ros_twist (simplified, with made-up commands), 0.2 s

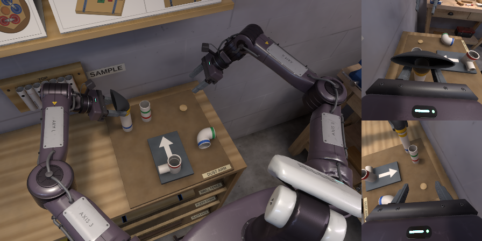R 646 -152 188, 18 61 -77, 96 -29 0, 70. L 653 147 159, -2 -84 -54, -100 2 0, 49. Base. Camera 51 187 921, 51 -25 -83, -39 -92 3

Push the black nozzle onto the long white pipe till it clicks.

right_twist: {linear: {x: 0.000, y: 0.000, z: 0.000}, angular: {x: 0.00, y: 0.00, z: 0.00}}
right_gripper: {position: 0.070}
left_twist: {linear: {x: -0.004, y: 0.003, z: -0.072}, angular: {x: 0.19, y: 0.03, z: 0.02}}
left_gripper: {position: 0.039}
cmd_vel: {linear: {x: 0.000, y: 0.000}, angular: {z: 0.00}}
